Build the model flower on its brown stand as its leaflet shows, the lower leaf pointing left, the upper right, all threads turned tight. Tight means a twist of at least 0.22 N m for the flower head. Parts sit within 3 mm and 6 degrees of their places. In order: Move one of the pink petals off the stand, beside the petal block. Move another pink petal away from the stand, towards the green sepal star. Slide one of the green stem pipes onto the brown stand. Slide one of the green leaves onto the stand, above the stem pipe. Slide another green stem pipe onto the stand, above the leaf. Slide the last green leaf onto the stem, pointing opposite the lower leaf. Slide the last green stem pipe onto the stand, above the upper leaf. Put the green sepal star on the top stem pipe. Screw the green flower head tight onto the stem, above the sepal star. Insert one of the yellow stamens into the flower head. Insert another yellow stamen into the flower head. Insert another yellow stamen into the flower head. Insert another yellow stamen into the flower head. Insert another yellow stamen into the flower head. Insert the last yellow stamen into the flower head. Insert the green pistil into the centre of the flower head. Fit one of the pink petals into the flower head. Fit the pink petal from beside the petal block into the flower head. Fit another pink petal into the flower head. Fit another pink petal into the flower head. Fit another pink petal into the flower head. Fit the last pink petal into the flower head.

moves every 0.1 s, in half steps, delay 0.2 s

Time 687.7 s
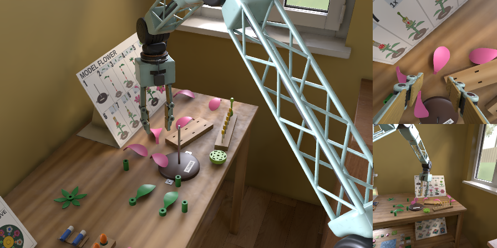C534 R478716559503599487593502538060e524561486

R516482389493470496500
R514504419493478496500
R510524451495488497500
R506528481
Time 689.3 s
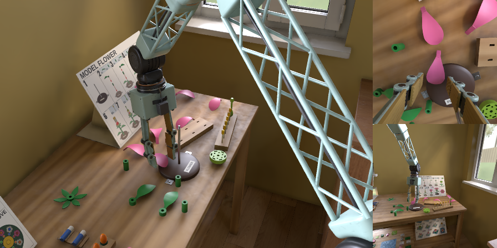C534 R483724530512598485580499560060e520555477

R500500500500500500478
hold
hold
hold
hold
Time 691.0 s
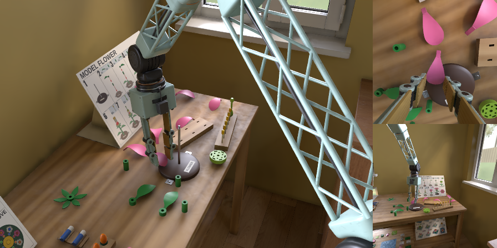C534 R481720529511598486581499559044e520552475

R412470432514532503500
R408472427511532506500
R409474425511534508500
R408480427510534510500
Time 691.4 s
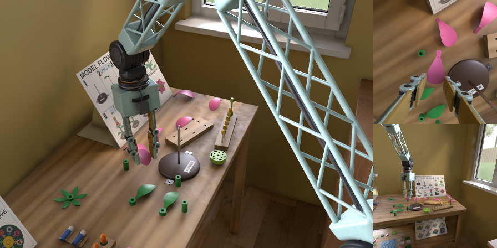C534 R465713517508599493591496541044e514545461

R414498430508532510500
R425522438506528509500
R444548454504522509500
R463566470503514507500
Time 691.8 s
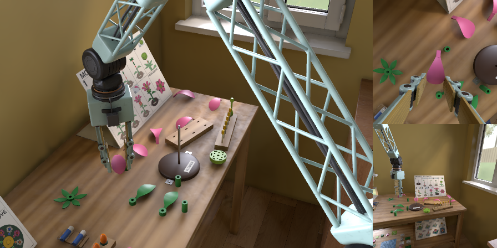C534 R448712503502600500598498519044e507542450

R482568486501506506500
R495558495
R500532500
hold
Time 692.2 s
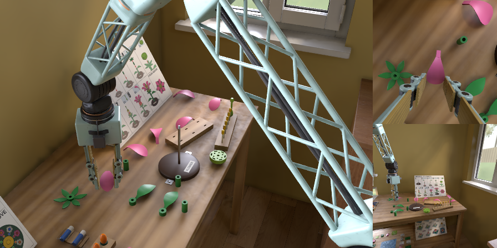C534 R442725499499600501599501512044e500548451

R502500500
hold
hold
hold
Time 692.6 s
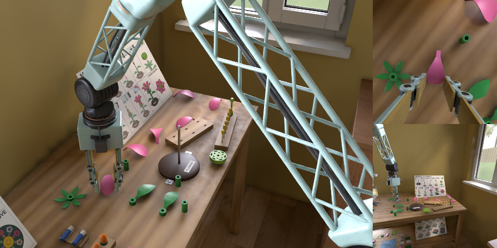C534 R442726499498600501599501512044e500549451

R500502502
R500504502
R502508502
R502510500
R500508500
hold
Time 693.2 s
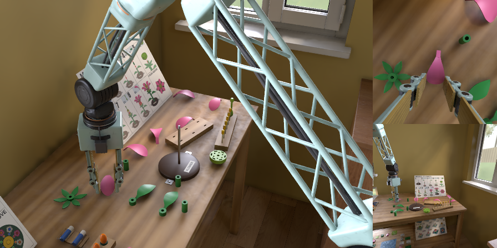C534 R443727499499600501599501512044e499550452

R500500500
hold
hold
hold
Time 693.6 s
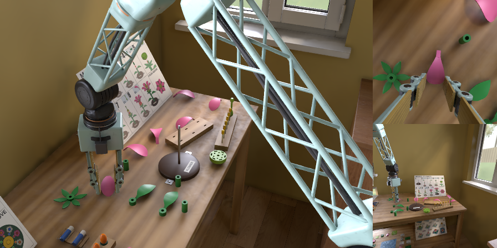C534 R443728499499600501599501512044e499550452

hold
hold
R500500500500500500516
hold
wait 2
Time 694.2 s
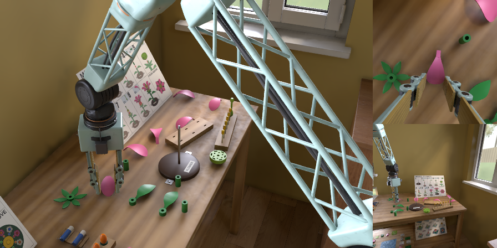C534 R443728499498600501599501512044e499550452

hold
hold
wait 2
R504474501500502500500
R514448503
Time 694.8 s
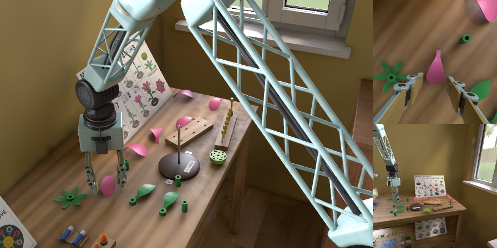C534 R443728499498600501599501512060e499550452

R549434508500506500500
R585446515498512500474
R614462521498516500500
R626476525498516498500
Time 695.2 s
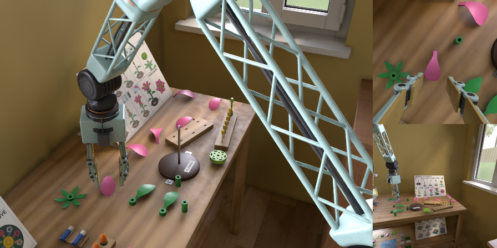C534 R449718500498600502600502509060e509541450

R631488526497518495500
R631490526497518495500
R628488525497518495500
R618492523499516494500
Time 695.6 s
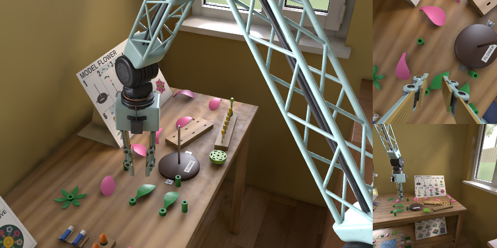C534 R475713505498600501600502497034e525533453

R584512517499512494500
R549532508
R520530504
hold
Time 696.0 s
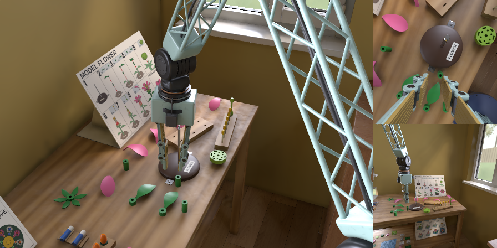C534 R495713509498600500599502487034e534531457

hold
hold
R500518500
R498536500500502500500
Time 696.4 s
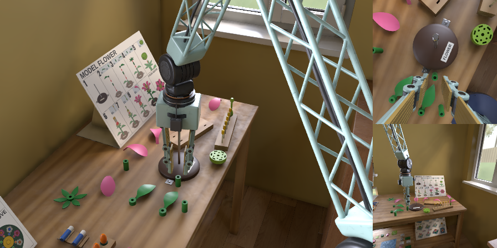C534 R497716509500600500599500487034e533532458

R498548502
R498542500
R500528500
R500514500
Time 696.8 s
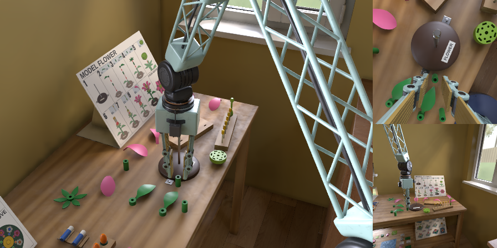C534 R496723509500600499599500486034e530537463

hold
R500502500
hold
R500500500500500500476
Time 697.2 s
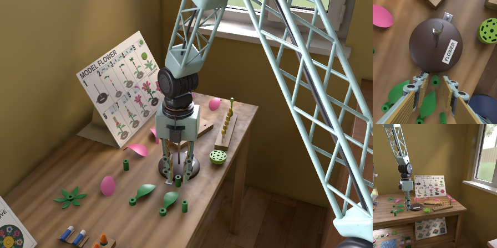C534 R496726509500600500599500486034e529538464

hold
hold
hold
hold
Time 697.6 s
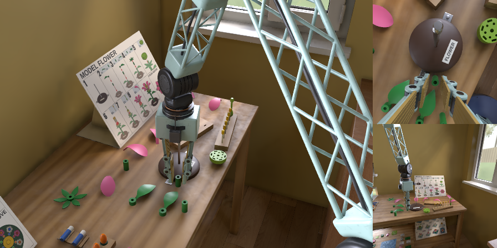C534 R496726509500600500599500486017e529538464

hold
hold
R500500500500500500490
hold
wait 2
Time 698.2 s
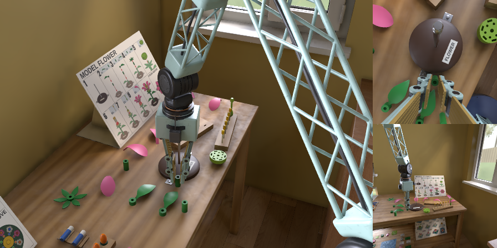C534 R496726509500600500599500486016e529538464

hold
R500474500
R500444500
R500408500
R499390504
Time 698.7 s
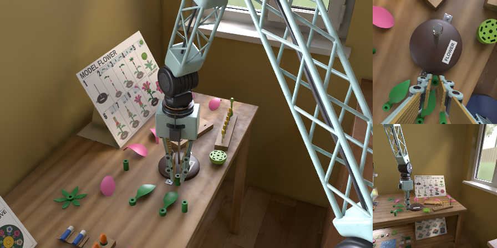C534 R496721509500600500599500486016e531535460

R502376513
R501374527
R501384549
R501394565498502498500
